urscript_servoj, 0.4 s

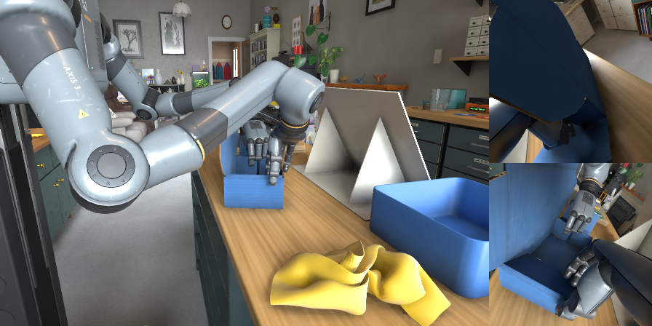R joints 15 26 -17 111 62 -88 -29, 492 -111 878, -16 7 -98, 36 93 1, 36, tips 14 6 123, 25 62 125, 6 56 124, -18 104 120. L joints 24 34 -29 101 77 -78 -55, 503 82 840, -1 -9 -100, 6 99 -9, 0, tips 16 -44 106, 25 -58 109, 6 -45 63, -14 -43 56. Torso joints 675. Base. Camera 250 -754 1096, 25 93 -27, 96 -27 -1
servoj([0.2701, 0.4570, -0.2906, 1.9310, 1.0804, -1.5435, -0.5072]) # right
rq_move(158) # right
set_thumb([0.014, 0.006, 0.123]) # right
set_index([0.025, 0.062, 0.125]) # right
set_middle([0.006, 0.056, 0.124]) # right
set_ring([-0.018, 0.104, 0.120]) # right
servoj([0.4137, 0.5914, -0.5117, 1.7688, 1.3363, -1.3612, -0.9565]) # left
rq_move(255) # left
set_thumb([0.016, -0.044, 0.106]) # left
set_index([0.025, -0.058, 0.109]) # left
set_middle([0.006, -0.045, 0.063]) # left
set_ring([-0.014, -0.043, 0.056]) # left
set_torso([0.675])
set_base([0.000, 0.000, 0.0000])

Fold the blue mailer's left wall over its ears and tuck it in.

servoj([0.2513, 0.4600, -0.3163, 1.9336, 1.0384, -1.4983, -0.5444]) # right
rq_move(147) # right
set_thumb([0.014, 0.008, 0.124]) # right
set_index([0.024, 0.062, 0.125]) # right
set_middle([0.006, 0.070, 0.124]) # right
set_ring([-0.018, 0.104, 0.121]) # right
servoj([0.4145, 0.5888, -0.5151, 1.7617, 1.3333, -1.3583, -0.9586]) # left
set_thumb([0.024, -0.064, 0.090]) # left
set_index([0.024, -0.038, 0.095]) # left
set_ring([-0.013, -0.043, 0.057]) # left
set_base([0.000, 0.000, -0.0002])
